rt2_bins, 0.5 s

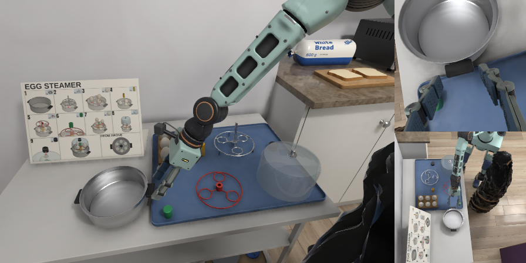R 700 -63 69, 50 19 -85, 36 -93 0, 64. Base. Camera 485 306 544, 21 -79 -57, -97 -25 0

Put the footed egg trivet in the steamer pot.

0 86 88 171 128 135 113 193 128 128 128
